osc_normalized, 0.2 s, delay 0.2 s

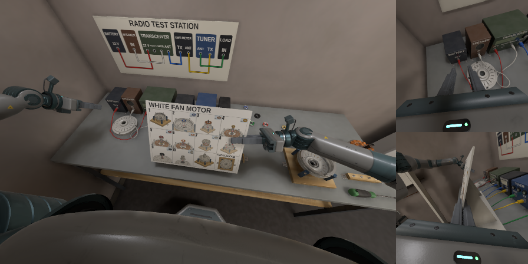R 444 -89 197, -9 99 -14, 87 1 -50, 3. L 566 642 169, 66 -8 -75, -13 -99 0, 37. Base. Camera 127 13 662, 58 9 -81, 15 -99 0

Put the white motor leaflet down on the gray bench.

[0.001, 0.003, 0.000, 0.000, 0.000, 0.000, 1.00, 0.000, 0.000, 0.000, 0.000, 0.000, 0.000, 0.43, 0.000, 0.000, 0.000]
